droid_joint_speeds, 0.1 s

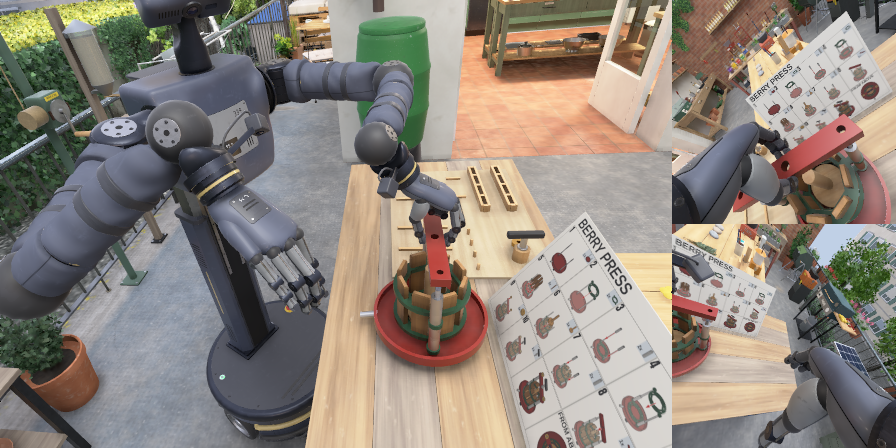R joints 74 57 -44 111 -115 97 -139, 538 -290 386, 0 0 -100, 100 0 0, 96, tips 15 -12 123, 21 106 124, 4 106 125, -13 107 122, -28 104 102. L joints 93 10 -92 81 56 -95 98, 622 20 266, 1 1 -100, -87 -50 -1, 28, tips 16 -25 124, 25 -68 125, 7 -68 125, -10 -43 56, -22 -41 51. Torso joints 739. Base. Camera 842 -534 745, -51 62 -59, 81 58 -10

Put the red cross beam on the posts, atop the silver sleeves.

[-0.01, 0.01, 0.00, 0.00, 0.00, -0.01, -0.01, 0.00, 0.000, 0.000, 0.000, 0.000, 0.000, 0.000, 0.000, 0.000, 0.000, 0.000, 0.000, 0.000, 0.000, 0.000, 0.000, -0.03, -0.01, -0.02, -0.02, -0.02, 0.02, 0.01, 0.86, 0.000, 0.000, 0.000, 0.000, 0.000, 0.000, 0.000, 0.000, 0.000, 0.000, 0.000, 0.000, 0.000, 0.000, 0.000, 0.000, 0.000, 0.000, 0.00]
